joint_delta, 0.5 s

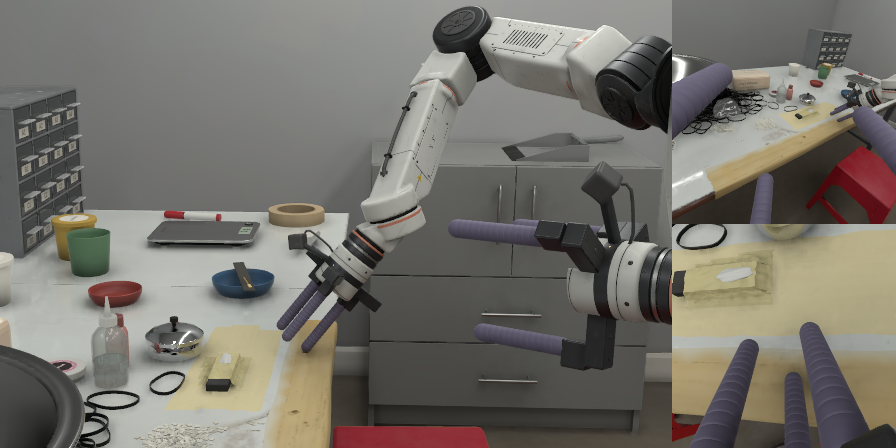R joints 147 79 -5 124 8 47 52, 538 -459 32, 63 -14 -76, 18 -93 32, 44. L joints 124 67 35 123 61 -31 59, 573 107 298, 42 -90 -7, -84 -42 34, 116. Torso joints 767. Camera 1077 820 544, -42 -88 -24, -90 43 0

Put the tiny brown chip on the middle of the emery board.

R627423303492421283603501 L500499501500500501500500
